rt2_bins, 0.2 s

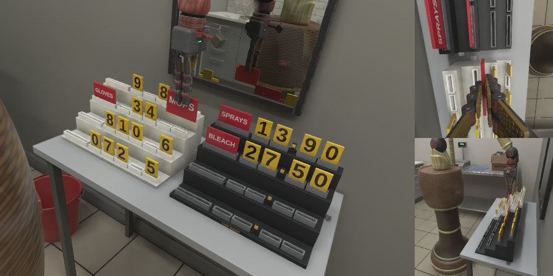R 617 139 990, 0 2 -100, -96 -27 0, 5. Base. Camera 131 -399 1272, 65 58 -49, 71 -69 13

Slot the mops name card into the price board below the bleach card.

0 128 95 111 128 128 128 255 128 128 128
